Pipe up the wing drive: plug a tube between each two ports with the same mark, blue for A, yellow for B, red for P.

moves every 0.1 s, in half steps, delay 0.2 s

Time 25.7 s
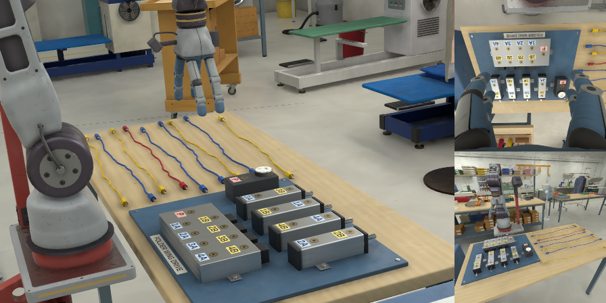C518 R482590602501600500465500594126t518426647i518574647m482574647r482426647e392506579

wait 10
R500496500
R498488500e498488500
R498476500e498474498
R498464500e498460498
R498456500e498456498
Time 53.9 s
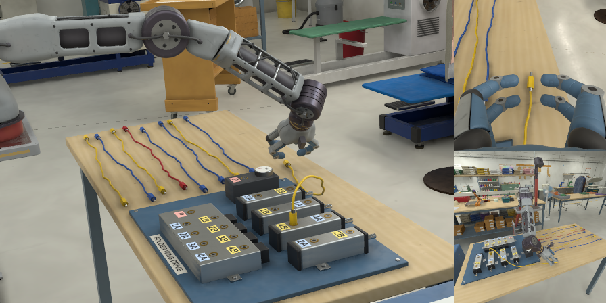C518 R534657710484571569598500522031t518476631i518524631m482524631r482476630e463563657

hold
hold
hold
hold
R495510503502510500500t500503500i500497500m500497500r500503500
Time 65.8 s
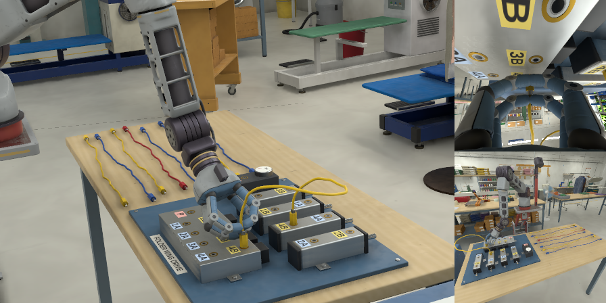C518 R498652569538570439586497551000t518496631i518504631m482507630r482492630e449517615

R500510498m500466468r500536468
R498498502504500503500
R498494502504500503500
Rm500466466r500536465
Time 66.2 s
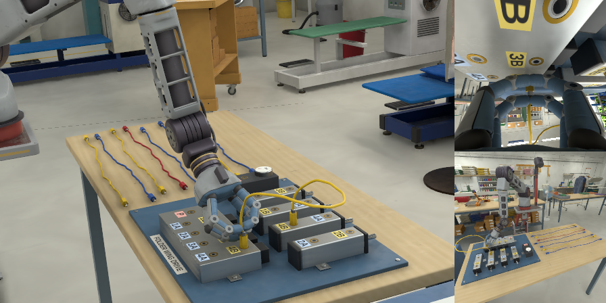C518 R498652569538570440586497551000t518496631i518504631m482507630r482492630e449516615

R500498500
Rm500465465
hold
hold
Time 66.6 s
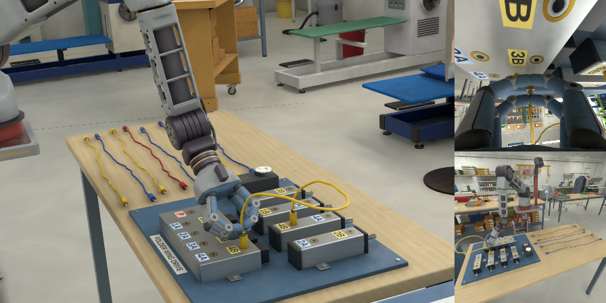C518 R498651569537571441586497551000t518496631i518504631m482507631r482492631e448516615

hold
hold
hold
hold
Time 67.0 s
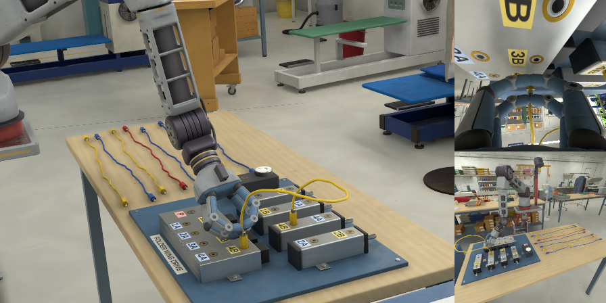C518 R498651569537571441586497551000t518496631i518504631m482507631r482492631e448516615

hold
hold
hold
hold
hold
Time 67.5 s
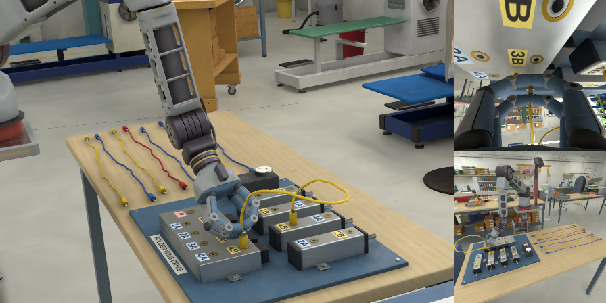C518 R498651569537571441586497551000t518496631i518504631m482507631r482492631e448516615

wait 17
Rt500519481i500470470m500470472r500530471
Rt500503493i500490489m500489489r500512489
R500500500t500486499i500513498m500511498r500490498
Rt500481502i500520500m500517500r500484499
Rm500520501r500481501
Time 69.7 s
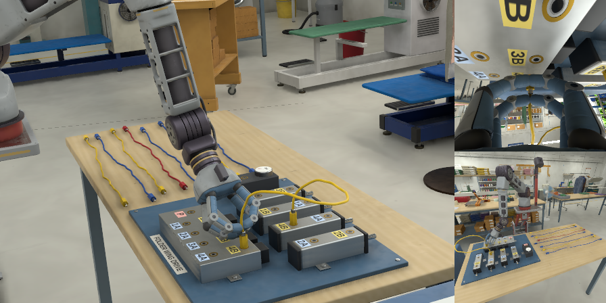C518 R498651569537571441586497551000t518493629i518504629m482507630r482492630e448516615

R500500500t500492501m500511501r500489501
Rm500503500r500497500
Rt500500499r500501500
hold
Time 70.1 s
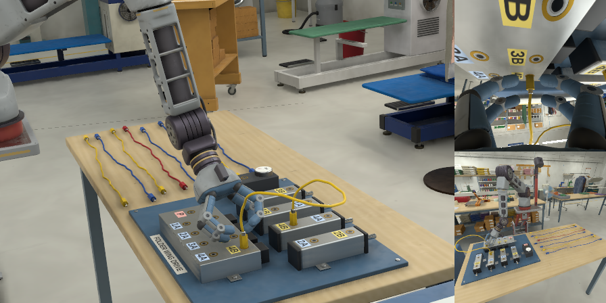C518 R498651569537571441586497551031t518476631i518523630m482525630r482475630e448516615

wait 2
R500502500
R494492511
R485476525
R475454544
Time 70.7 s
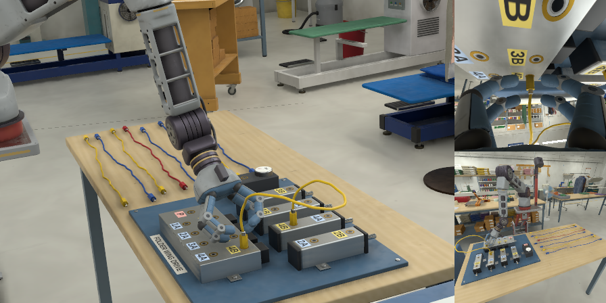C518 R498651569537571441586497551031t518476631i518524630m482524630r482476630e448516615

R468440557
R459426571
R453420580
R449416588
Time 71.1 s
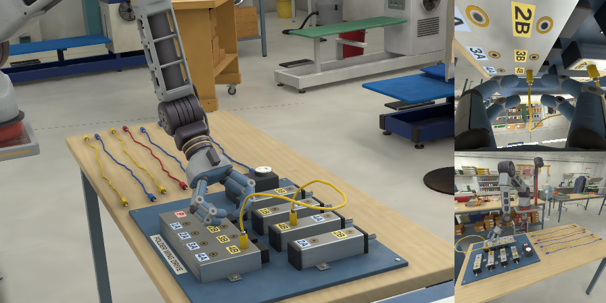C518 R494643577538571441586497551031t518476631i518524630m482524630r482476630e445507621

R447416591
R447416589
R450420586
R458430575
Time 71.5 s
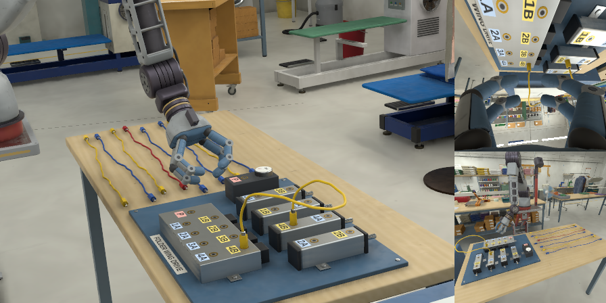C518 R482624597538571441586497551031t518476631i518524630m482524630r482476630e431486638

R465442562
R475458544
R482470529
R490484516
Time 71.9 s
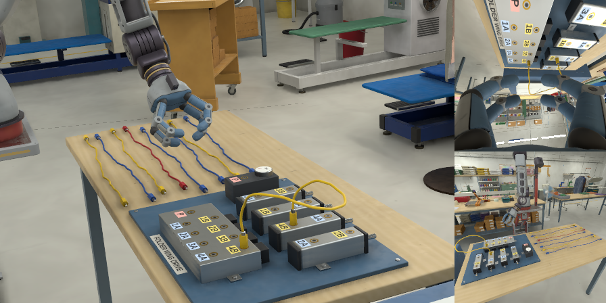C518 R474610612538571441586497551031t518476631i518524630m482524630r482476630e418475648

hold
hold
hold
R500500500
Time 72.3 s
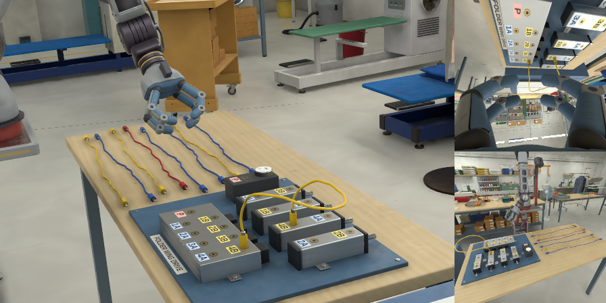C518 R472607615537571441586497551031t518476631i518524630m482524630r482476630e416474649

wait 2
R500500502 B500498500
R496500507 B500496500
R496500511 B500494500
R494500517 B500492500
R492500521 B500489500
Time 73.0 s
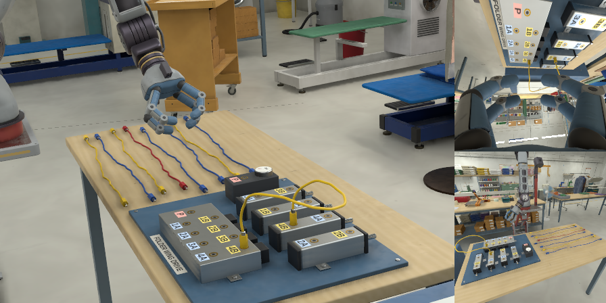C518 R472607615537571441586497551031t518476631i518524630m482524630r482476630e416474649

R489500524 B500486500
R488500528 B500485500
R490500531 B500484500
R490500529 B500484500
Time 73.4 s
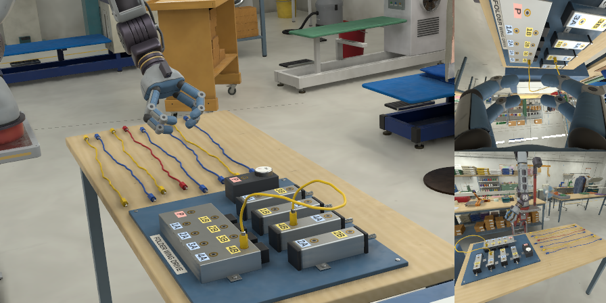C518 R472607615537571441586497551031t518476631i518524630m482524630r482476630e417473647

R490500527 B500485500
R488500526 B500486500
R489500524 B500488500
R492500521 B500489500
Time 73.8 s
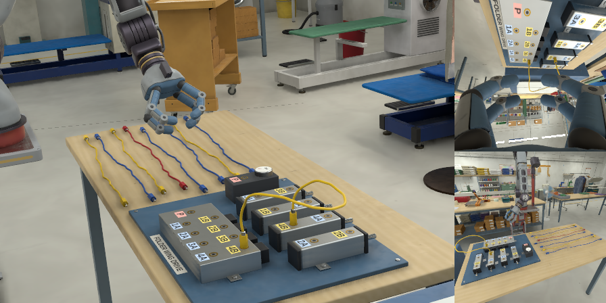C518 R472607615537571441586497551031t518476631i518524630m482524630r482476630e418473645

R494500517 B500492500
R498500510 B500494500
R499500506
hold
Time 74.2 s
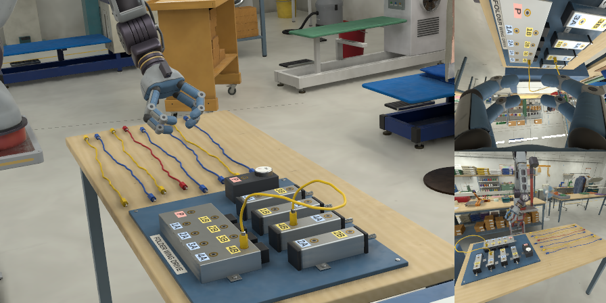C518 R472607615537571441586497551031t518476631i518524630m482524630r482476630e418473644

hold
R503508513494492509500
R508518530488482518500
R514532550481468531500
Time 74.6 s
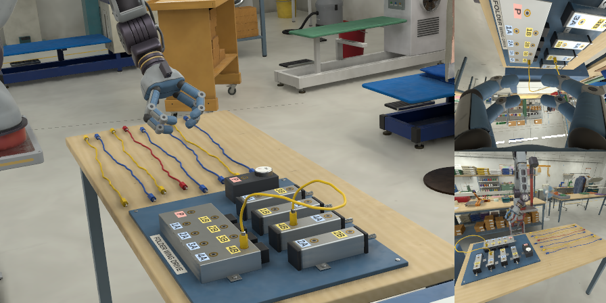C518 R472607615537571441586497551031t518476631i518524630m482524630r482476630e418473644

R518538561475458540500
R522544574472452547500
R524546581471448551500
R526546581471448553500
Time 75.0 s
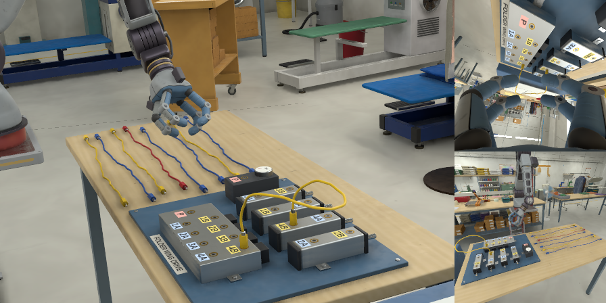C518 R476615628534571439565529570031t518476631i518524630m482524630r482476630e426481655

R526544581473446554500
R528538581473446554500
R530530582473446554500
R532524582472446556500
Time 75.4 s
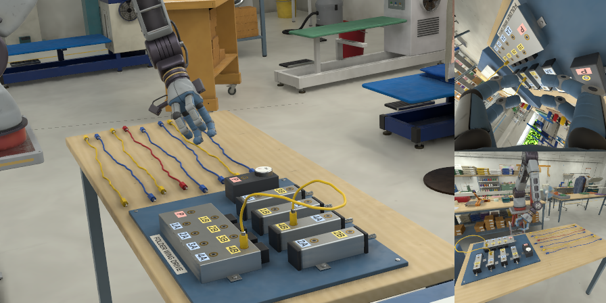C518 R480623642531571437525558578031t518476631i518524630m482524630r482476630e431489664

R534516583474446556500
R536508583474446556500
R538502583476448556500
R536504581476448556500
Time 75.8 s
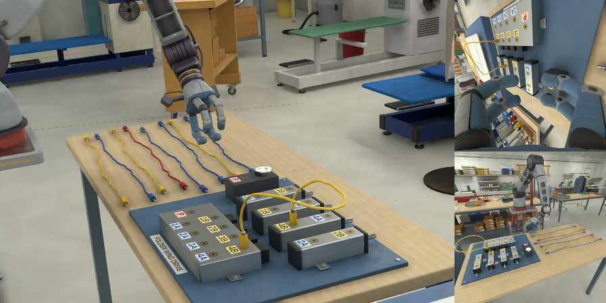C518 R487628659528570435471571564031t518476631i518524630m482524630r482476630e433498675

R537510579479450555500
R536520575479454551500
R535532570482458547500
R531544566485460544500
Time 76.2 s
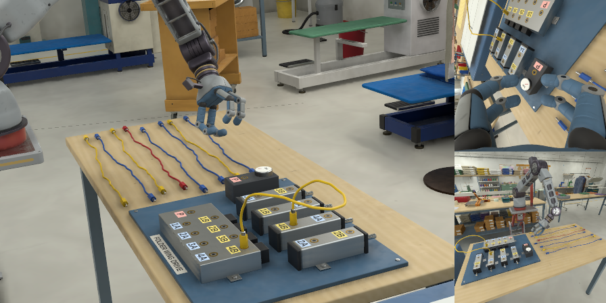C518 R495630678524570432423556531031t518476631i518524630m482524630r482476630e436510685

R530550561486462540500
R528556555486466536500
R526558552489470532500
R523558548490472531500
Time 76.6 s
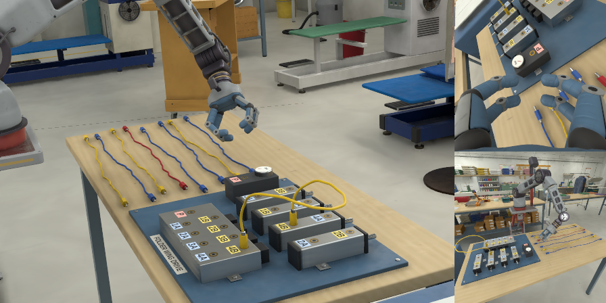C518 R501638689521569431407535506031t518476631i518524630m482524630r482476630e438522691

R521558545490474529500
R520556541492476527500
R521552539493478525500
R516542532494482519500
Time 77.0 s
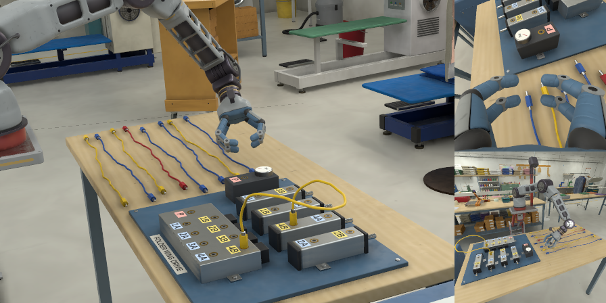C518 R505650699520568430402514486031t518476631i518524630m482524630r482476630e441540697

R510530522495488513500
R506514511499494506500
hold
R502500502500498500500
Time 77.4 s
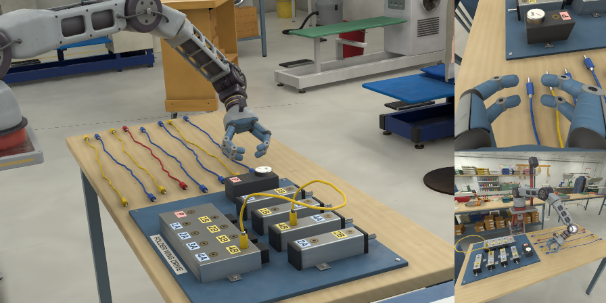C518 R508657705518568429403500475031t518476631i518524630m482524630r482476630e442555700

hold
R500500500
hold
R500502500t500502500i500499500m500499500r500501500
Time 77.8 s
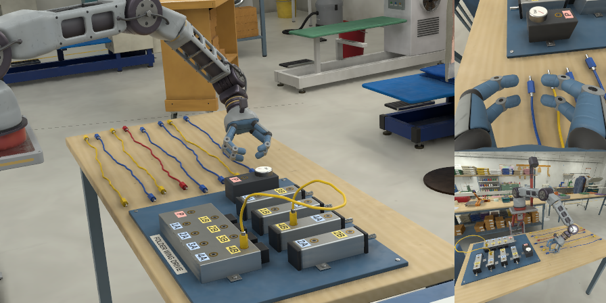C518 R508658705519568429403500474031t518476631i518524630m482524630r482476630e441556700

R498512498502490500500t500505500i500495500m500495500r500505500
R495524497502482500500
R495526497500486500500t500503500i500495500m500495500r500505500
R498526500t500502500i500495500m500495500r500505500
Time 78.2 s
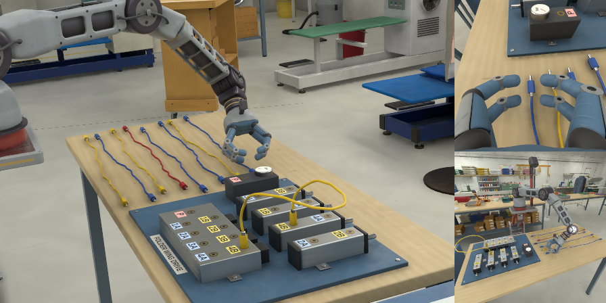C518 R508660705523568431405500468024t518480631i518520630m482521630r482479630e441555700

R500524500t500502500i500495500m500496500r500505500
R500520500t500503500i500495500m500496500r500505500
R500514500t500504500i500495500m500496500r500505500
R500510500i500495500m500496500r500505500
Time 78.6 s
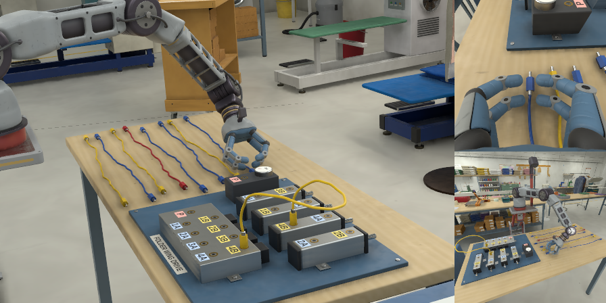C518 R508665705525568431406500466016t518483631i518515630m482516630r482485630e441558701

Rt500504499i500495500m500496500r500505500
Rt500504499i500495500m500496500r500505500
Rt500504500i500495500m500496500r500505500
Rt500504500i500495500m500496500r500505500
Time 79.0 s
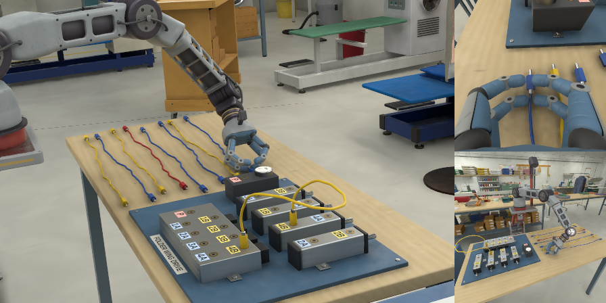C518 R508666705525568431406500466006t518487630i518510630m482512630r482490630e441559701

Rt500504500i500495500m500495500r500505500
Rt500504500i500495500m500495500r500505500
Rt500504500i500495500m500494500r500506500
Rt500505500m500499499r500501499
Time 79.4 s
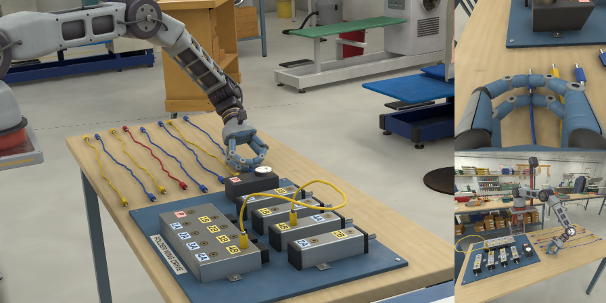C518 R508666705525568431406500466000t518492631i518505631m482509631r482492631e441559701

Rt500506499
R501494496t500506499
R500480498t500505498i500496497
R500452498t500508493i500486490m500489493r500512493
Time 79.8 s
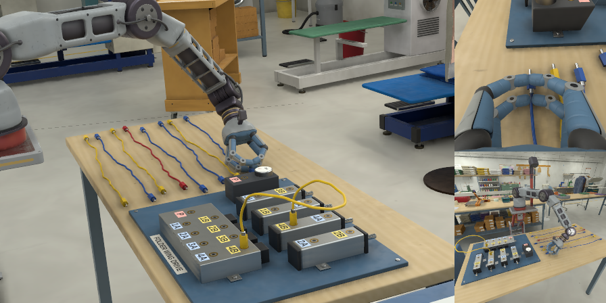C518 R508666705525568431406500466000t518493633i518505633m482510631r482492631e441559701

R497430493500502498500t500516486i500473478m500476483r500524483
R495408474504510489500t500523478i500465464m500467471r500532470
R490398449509520477500t500525476i500464460m500466467r500533466
R486396428513530468500i500464462r500533467
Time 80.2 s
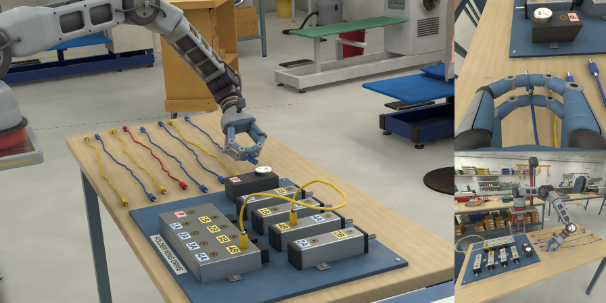C518 R508655704525568431406502467000t518495631i518504632m482509630r482494630e441551700

R483400415516538462500t500524477i500464462m500466468
R483406405517542459500
R482410400519544455500
R485422395520548451500
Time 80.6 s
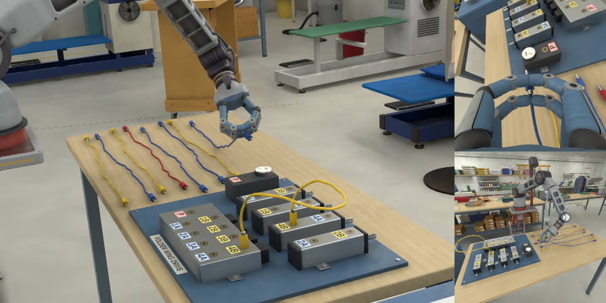C518 R504632686526569433405531494000t518495631i518504632m482508630r482493630e438518689

R488436389523550448500
R495458387523554448500
R498474389523554446500
R504492393525554446500
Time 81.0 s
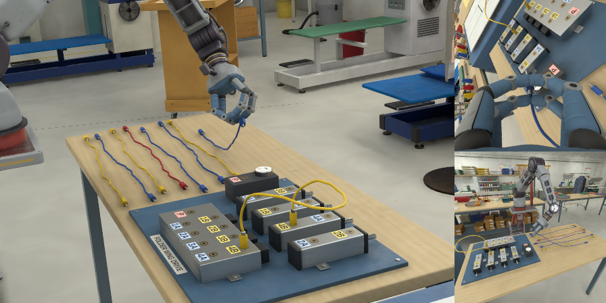C518 R502619666529570434422557526000t518495631i518504632m482508630r482493630e436503678

R505502395525554446500
R515510397525556446500
R524510401525556446500
R534508405527554446500
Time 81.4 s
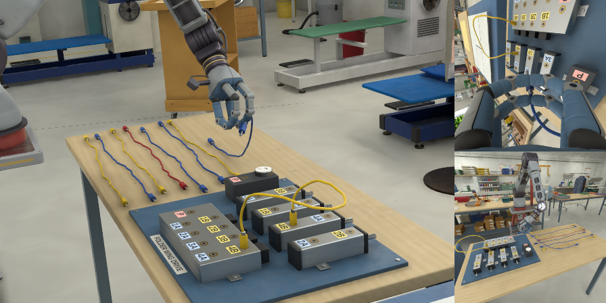C518 R503618644530570435464571561000t518495631i518504632m482508630r482493630e437495664

R545508409527554446500
R555508413527554446500
R564508415527554446500
R571512421529554449500
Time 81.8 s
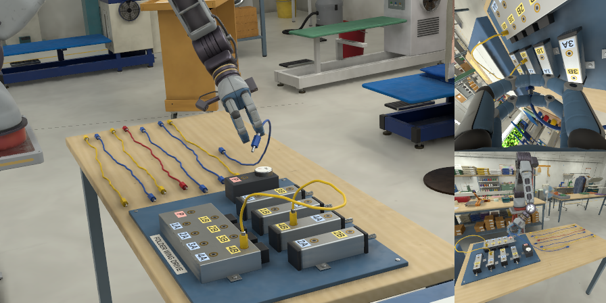C518 R512620622532571437525558578000t518495631i518504632m482508630r482493630e443496649

R576520426529552451500
R575532434526548454500
R569546441523542460500
R563560454517534467500
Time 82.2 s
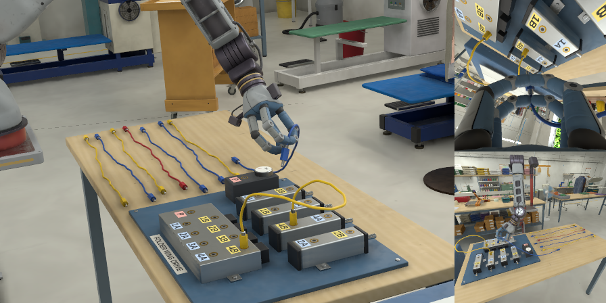C518 R527624607533572439568527568000t518495631i518504632m482508630r482493630e450503639

R554564466513526474500
R543566478510518482500
R533562486507512487500
R522550492506508491500
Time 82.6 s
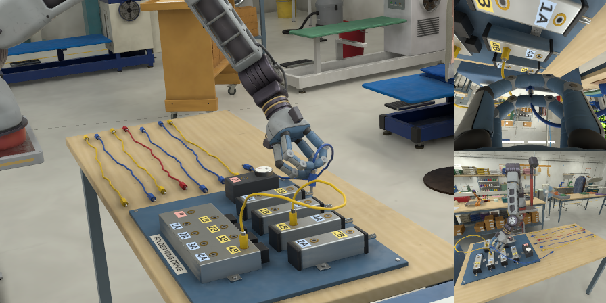C518 R538635599534572439583507555000t518495631i518504632m482508630r482493630e457513635

R515534495503504495500
R507516497
R504506501500500498500
R500500500
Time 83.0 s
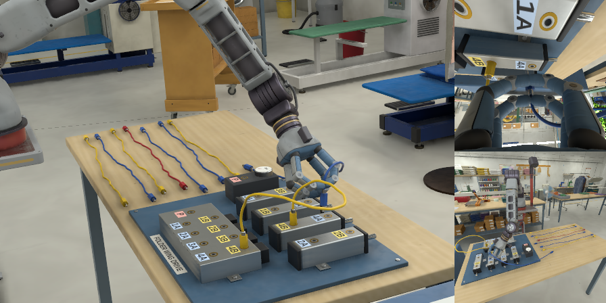C518 R542644597535572440586501551000t518495631i518504632m482508630r482493630e462524633

hold
hold
hold
hold
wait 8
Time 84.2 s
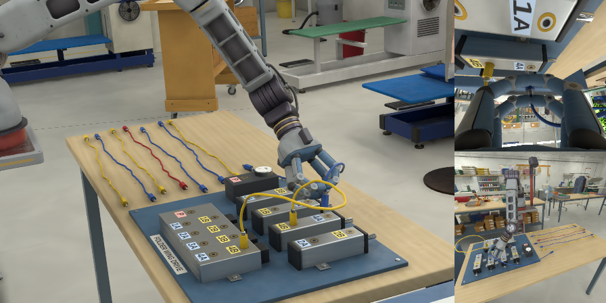C518 R542645597535571440586500551000t518495631i518504632m482508630r482493630e462525633

hold
R507506506
R512512511
R511516506
R506512499
R503510496
R500508500
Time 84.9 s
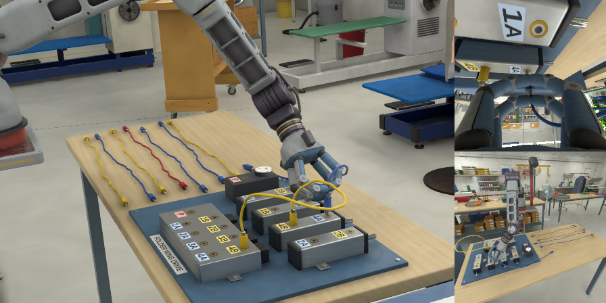C518 R544647599535571440586500551000t518495631i518504632m482508630r482493630e463528634

R500506502
hold
hold
R498504498
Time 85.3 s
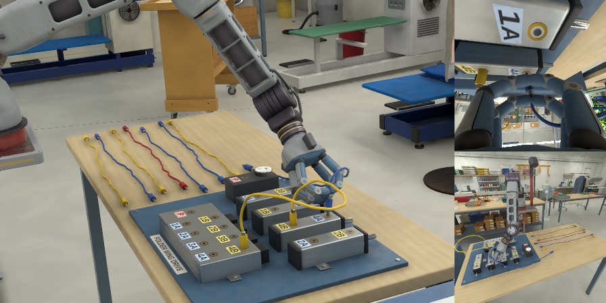C518 R544648599536571440586500551000t518495631i518504632m482508630r482493630e464528634

hold
hold
hold
hold
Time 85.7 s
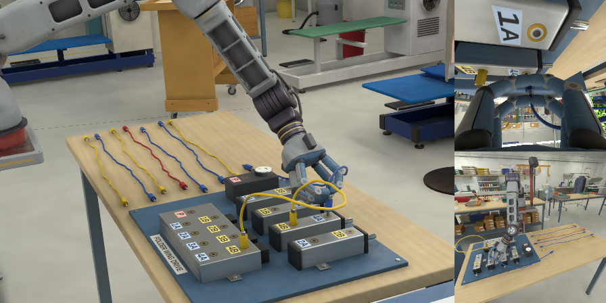C518 R544648599536571440586500551000t518495631i518504632m482508630r482493630e464529634

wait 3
R494504491521500488500
R491506484537500477500
R487514483532500482500
R495528497
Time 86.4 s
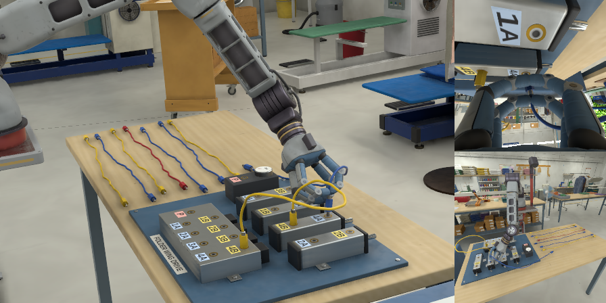C518 R544648599538573443586496551000t518495631i518504632m482508630r482494630e463527632

R498532500
R498536500r500533468
R499534496m500466470r500533470
R501522496
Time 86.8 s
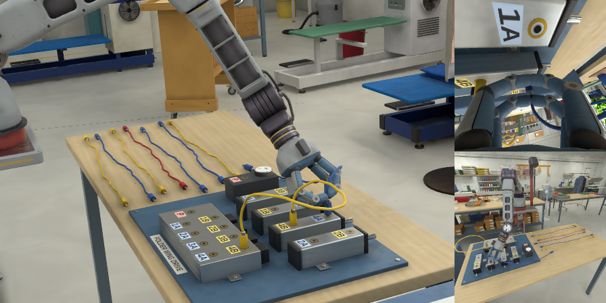C518 R544650597545576453585481550000t518495631i518504632m482509629r482494629e462524627

R498510498
R496498501
R498496502r500533469
R498496500m500466468r500533468
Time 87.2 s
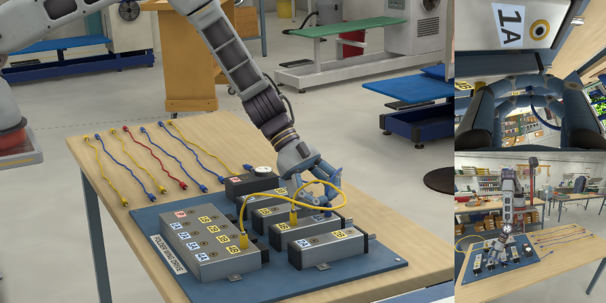C518 R543651597544576453585482550000t518495631i518504632m482508629r482493629e462524627

Rr500533467
hold
R500498500
hold
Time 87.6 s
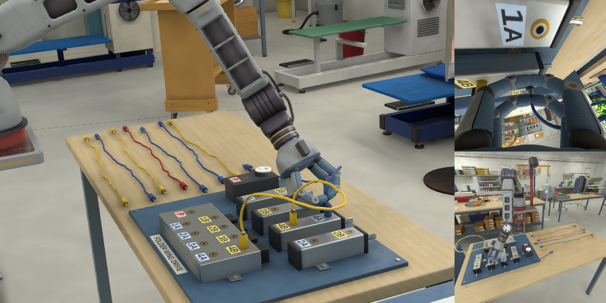C518 R543650597544577453585482550000t518495631i518504632m482508630r482494630e462523627

hold
hold
hold
hold
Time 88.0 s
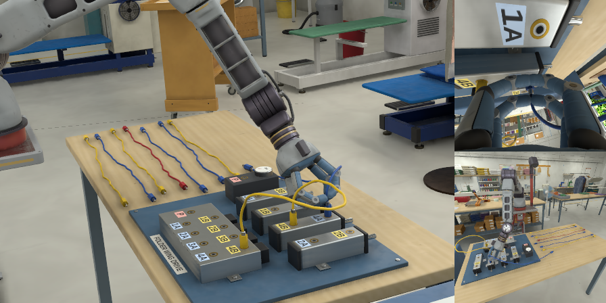C518 R543650597544577453585482550000t518495631i518504632m482508630r482494630e462523627

hold
hold
hold
hold
